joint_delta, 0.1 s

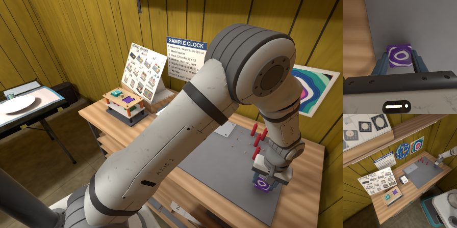R joints 17 41 105 0 33 -36, 567 -152 50, 0 0 -100, -33 94 0, 48. Torso joints 557. Camera 114 -206 660, 46 63 -63, 79 -61 -4

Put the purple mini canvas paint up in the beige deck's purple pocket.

R454462541502502492495
